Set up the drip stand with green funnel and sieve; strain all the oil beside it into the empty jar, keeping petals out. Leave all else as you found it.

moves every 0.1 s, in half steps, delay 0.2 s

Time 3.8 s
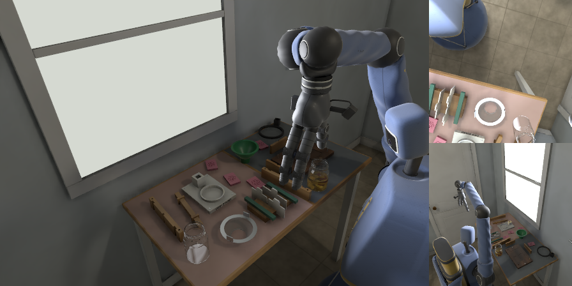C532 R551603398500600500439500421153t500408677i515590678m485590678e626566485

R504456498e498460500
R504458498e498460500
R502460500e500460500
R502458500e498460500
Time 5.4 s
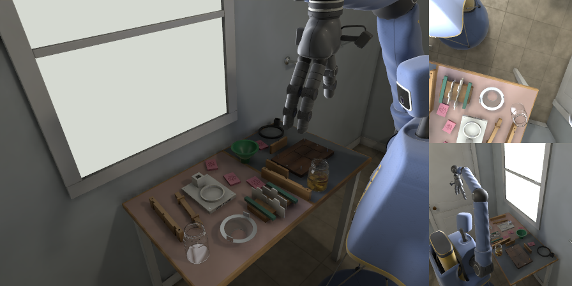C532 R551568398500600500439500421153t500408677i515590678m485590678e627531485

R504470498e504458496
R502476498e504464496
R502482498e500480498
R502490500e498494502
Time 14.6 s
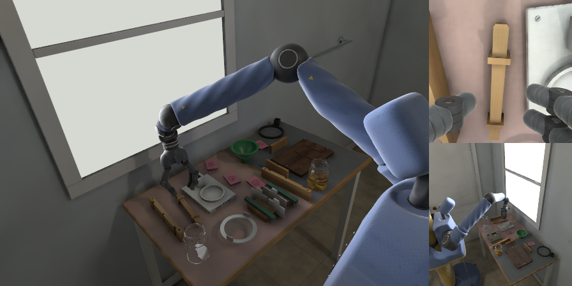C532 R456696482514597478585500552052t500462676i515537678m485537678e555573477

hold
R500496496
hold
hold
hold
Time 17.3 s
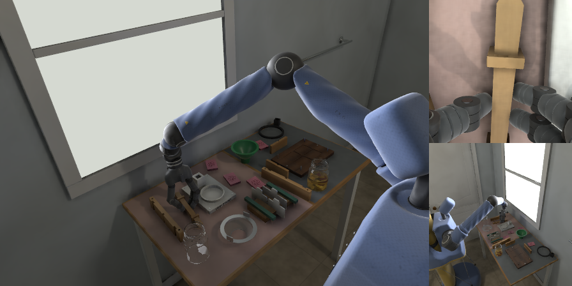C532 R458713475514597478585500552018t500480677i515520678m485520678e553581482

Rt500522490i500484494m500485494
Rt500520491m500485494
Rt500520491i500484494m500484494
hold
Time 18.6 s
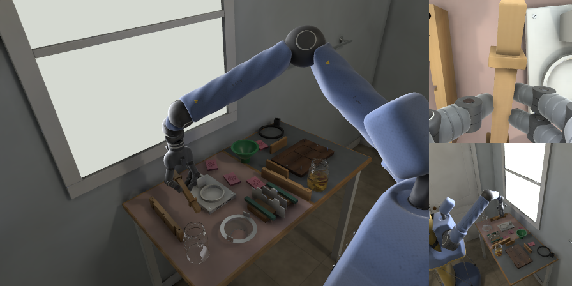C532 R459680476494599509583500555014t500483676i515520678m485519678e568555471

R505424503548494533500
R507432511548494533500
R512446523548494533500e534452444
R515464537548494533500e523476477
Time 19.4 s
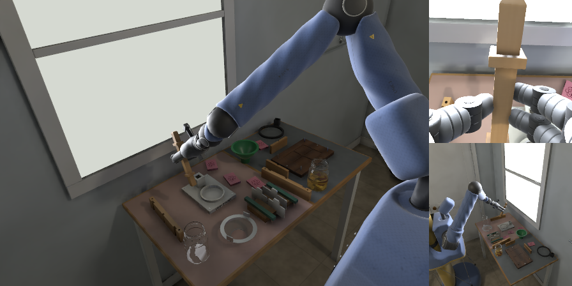C532 R463660490450560562578500563014t500483676i515520678m485519678e584535456

R512530538538496530500e423548500
R508536521529496522500e424562522
R504526509516498512500e448548520
hold
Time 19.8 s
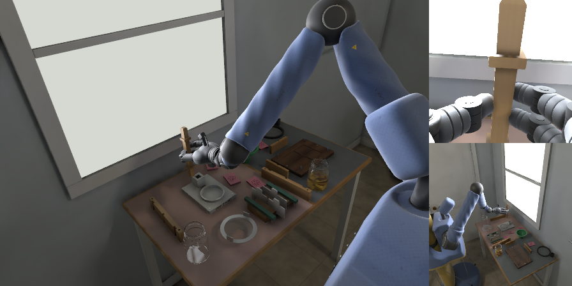C532 R465665499437529572576500565014t500483676i515520678m485519678e571544456

hold
hold
hold
hold
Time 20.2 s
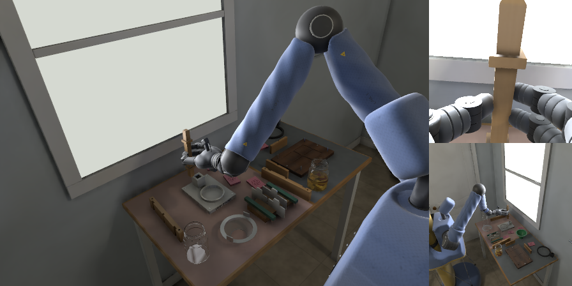C532 R466666500437526573576500565014t500483676i515520678m485519678e568546457

R500500500
hold
R499498497
hold
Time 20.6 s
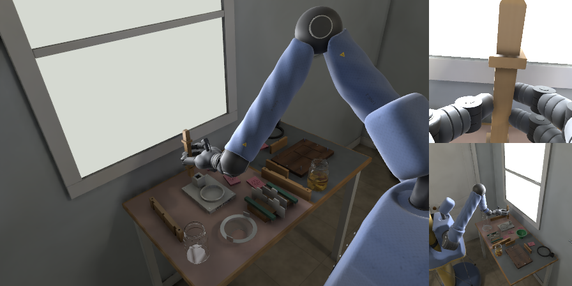C532 R466666500437526573576500565014t500483676i515520678m485519678e568546457

R499498497
hold
R505500503t500518492i500483494e501510517
R517504515502502501500e508522549
R524508526504504500500e512536573
R526514530e513542578
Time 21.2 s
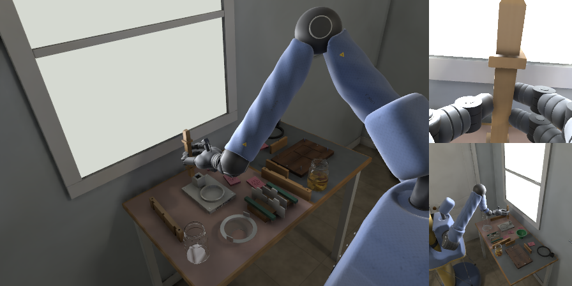C532 R468667503438525574576499564014t500483676i515519678m485519678e569548461

R523518523504502500500e507538562
R513518510e492530533
R504518500
R500516496
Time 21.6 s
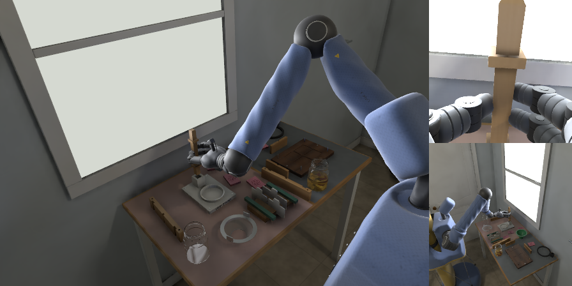C532 R472671507438524575577498564014t500483676i515519678m485519678e570555473

R499516497
R499518497
R499522497
R499528497
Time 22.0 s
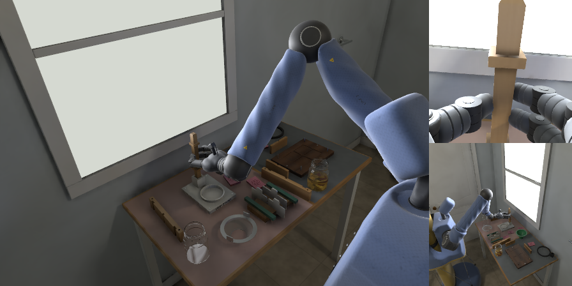C532 R472675507439524575577498564014t500483676i515519678m485519678e567558473

R499528497
R499526497
R500520496
R500516496
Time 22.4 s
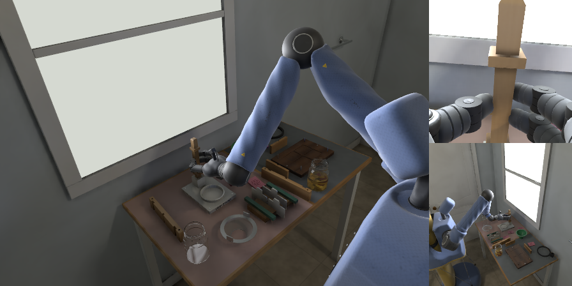C532 R472682507439524575577498563014t500483676i515519678m485519678e562563474

R499510497
R501506498
hold
hold
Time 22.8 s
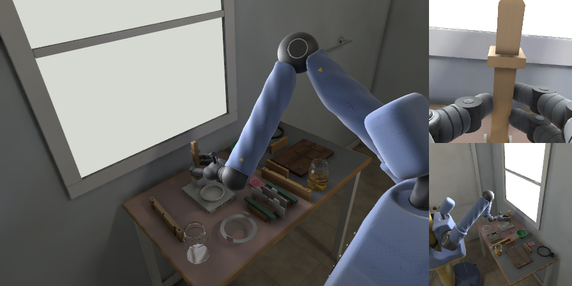C532 R472684508439523576577498563014t500483676i515519678m485519678e560565474

R500500496t500515494i500487495m500487495
R501500494t500506498i500495498m500495498
Rt500499500i500501500m500501500
R505498491t500498500i500502500m500502500
R518492474t500497500i500503500m500503500e494490482
R532482454t500496500i500504500m500504500e491480464
R547470435498500499500t500488500i500511500m500511500e499466455
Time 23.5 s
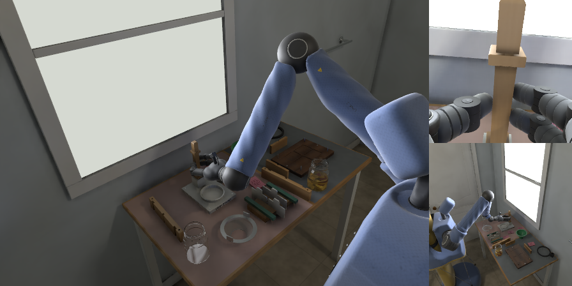C532 R474684505439524575577498564019t500480676i515522678m485521678e559564472

R550464421495498497500t500480500i500518500m500518500e514450454
R535456419488492488500t500475500i500524500m500524500e561430481
R513454421481486481500t500473500i500527500m500527500e607430528
R502456415477480479500t500472500i500528500m500528500e626446562
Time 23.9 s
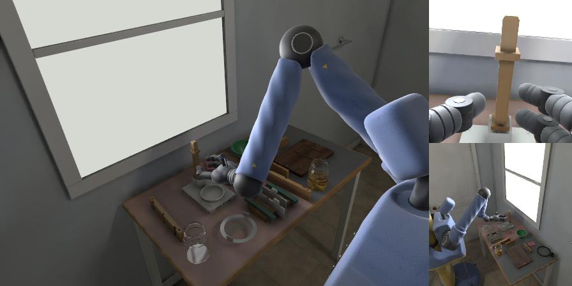C532 R482678492438527573576498565047t500465677i515535678m485534678e564552462

R499472394473476475500t500474500i500527500m500527500e614466567
R495486373470474468500t500482500m500519500e591482558
R491490364471472466500t500487499i500510499e568492546
R491492364471472466500e548500536
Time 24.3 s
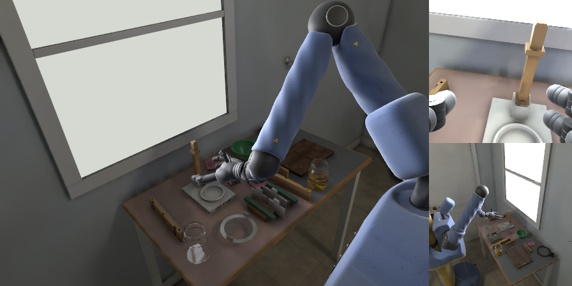C532 R483672471435550558566498575114t500432677i515568679m485568679e585543471

R493494365472472465500t500496500e528504527
R493496365476472462500t500500501i500501500e507510519
R491504368477472460500t500501500e485516510
R492514383480474464500e469520505
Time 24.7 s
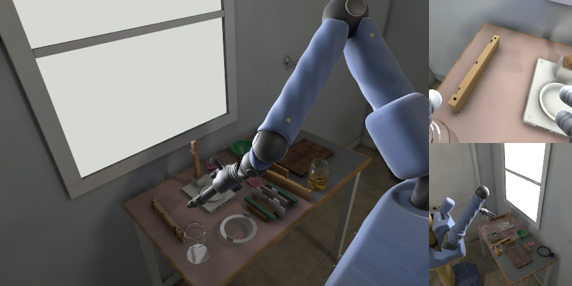C532 R482672442443574534550498587129t500423676i515574678m485574679e590542473

R494522414484480472500e464524506
R495526446488486481500e469526509
R497516475494492491500e486518512
R500502493
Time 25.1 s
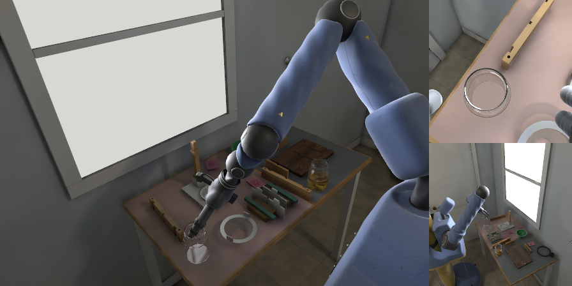C532 R481677419459590515534500594128t500424676i515575678m485574679e583546472

hold
hold
hold
R494522499t500502500i500498500m500500499
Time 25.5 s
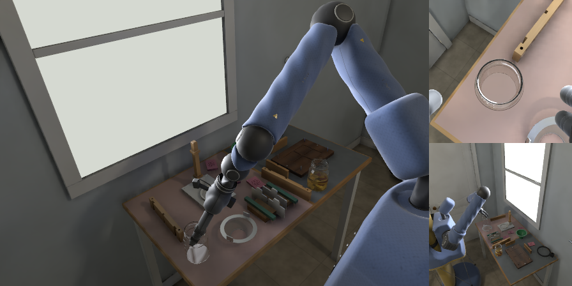C532 R481678418459590514533500594128t500424676i515575678m485574679e582546473

R488544497499500497500t500505500i500495500m500496499
R482560499i500495500m500496500
R478564501t500504500i500495500m500495500
R478560505i500495500m500495500e457536505
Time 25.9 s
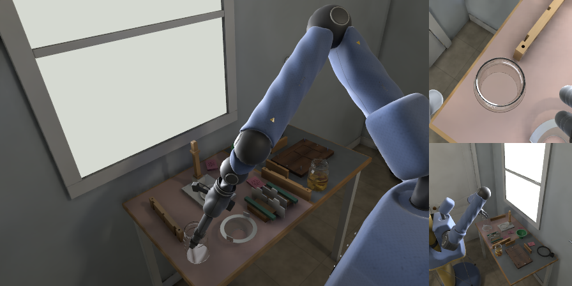C532 R480684418461591513533500594122t500427676i515572678m485572678e576551474

R479552504t500502500
R485538502t500502500i500497500
R487524502t500501500i500499500
R495512501t500502501i500496501m500496501
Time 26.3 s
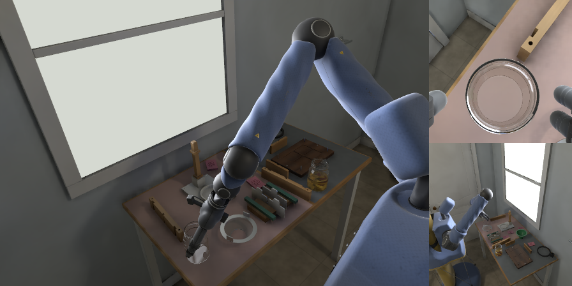C532 R475697419461591513533500594114t500430676i515567678m485567678e568558474

Rt500502500i500499500m500499500
Rt500503500i500498500m500498500
Rt500501500i500501500m500501500
hold
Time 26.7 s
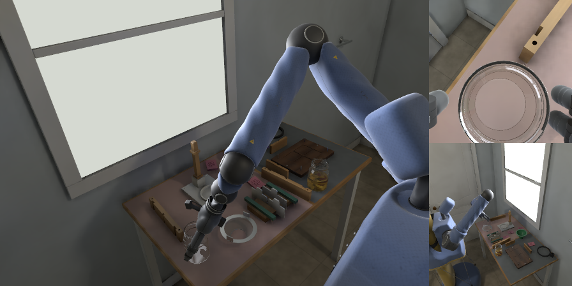C532 R474700420461591514533500594109t500433677i515564678m485564678e566559475

hold
R499496497
hold
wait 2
Rt500505500i500496500m500495500
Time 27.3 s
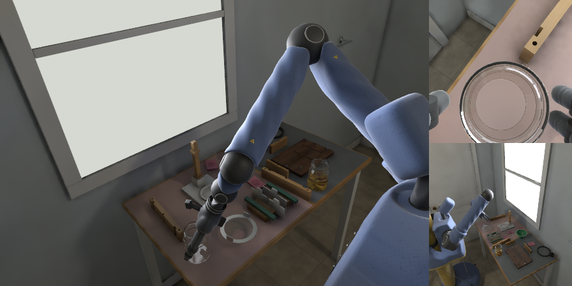C532 R474699420461591514533500594110t500433677i515565678m485565678e567559475

hold
Ri500496500
Rt500502500i500495500m500495500
Rt500502500m500495500
Rt500502500i500495500m500495500
Rt500503500i500495500m500495500
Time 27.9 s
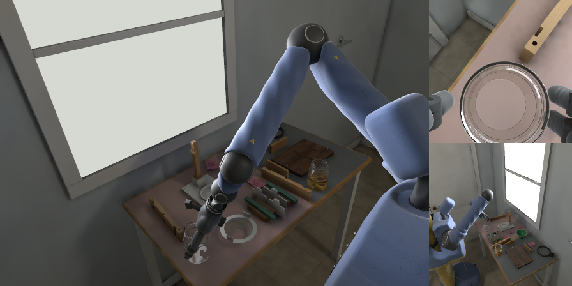C532 R474699420461591514533500594097t500438677i515559678m485558678e566559475

Rt500503500i500495500m500495500
Rt500504500i500495500m500495500
Rt500504500i500495500m500495500
Ri500495500m500495500
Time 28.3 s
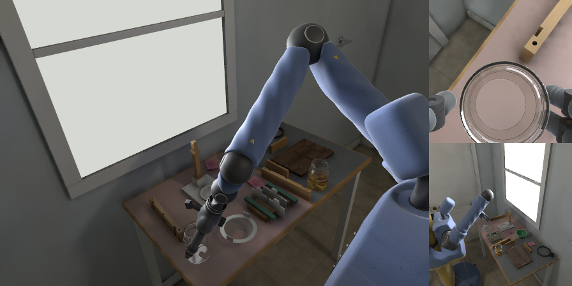C532 R474699420461591514533500594090t500441677i515554678m485553678e567559475

Rt500504500i500495500m500495500
Rt500505500i500501500m500501500
Rt500505500i500502500m500502500
Rt500505500m500502500
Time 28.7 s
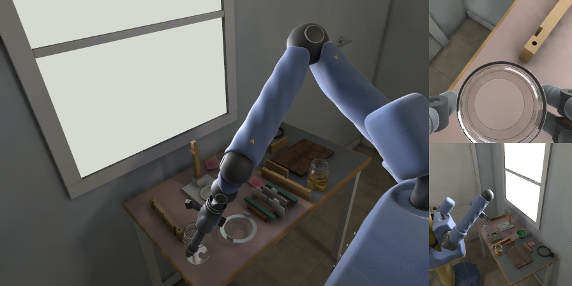C532 R474699420461591513533500594081t500447677i515550678m485550678e567559475

Rt500507499i500493499m500493499
R501498498t500515498i500486498m500486498
Rt500522497i500480498m500480498
Rt500521497i500482498m500482498
Rt500524496i500481498m500481498
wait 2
R501472498
R501444498
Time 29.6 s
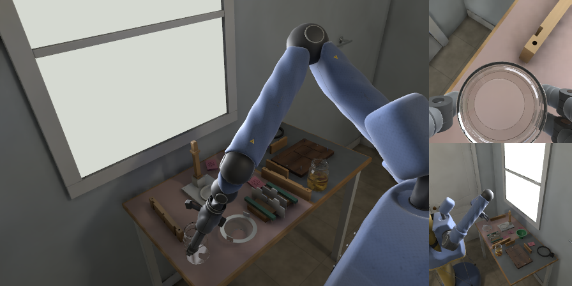C532 R474699420461591514533500594076t500450676i515548678m485547678e566559475

R502414504e550458498
R503394514e564452502
R506400544e575462520
R509426573e577480539
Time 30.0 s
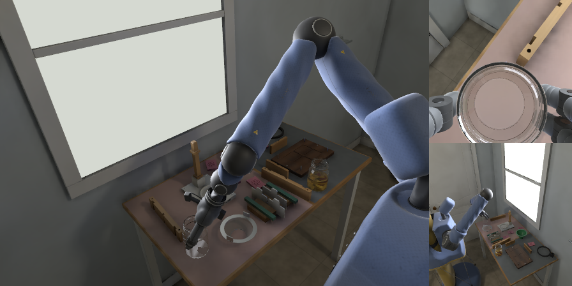C532 R474683422460591514533500594076t500450676i515548678m485547678e577551474

R512460601e571502557
R514486612e564516564
R516498617e560522562
R517498615e561522558
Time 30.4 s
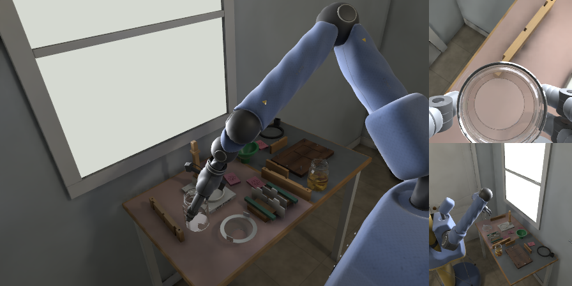C532 R476673439461591513533500595076t500450676i515548678m485547678e593549485

R515500610e555524552
R514506604e548526548
R511516579
R506520548
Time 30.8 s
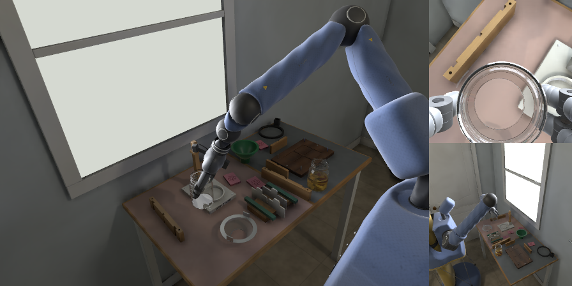C532 R480674464461591513533501595076t500450676i515548678m485547678e606554497

R502514520
R501502503501502498500
hold
hold
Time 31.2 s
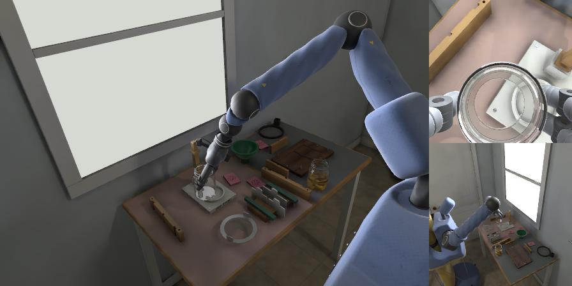C532 R481678474461591513533501595076t500450676i515548678m485547678e608557501

R506504518
R512512542502500501500
R518520560
R518524562
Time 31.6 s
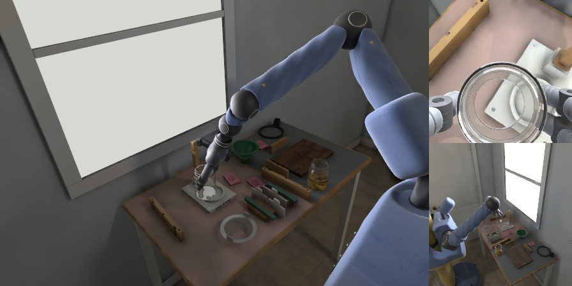C532 R482679477461591513533500594076t500450676i515548678m485547678e610559503

R516532552
R512536535503500499500e505524519
R506538518e494520513
R502534504e490522513
